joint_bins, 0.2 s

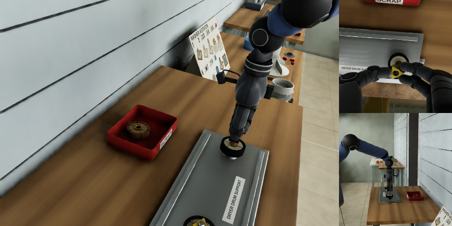R joints 133 17 -117 106 -66 35 -109, 698 8 92, 0 1 -100, 26 -96 -1, 18, tips 0 -22 159, 15 19 161, -15 19 161. Torso joints 451. Camera 501 644 536, 46 -70 -54, -79 -61 13

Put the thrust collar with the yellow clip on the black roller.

128 129 127 128 127 128 127 6 128 127 129 128 128 129 128 128 128 128
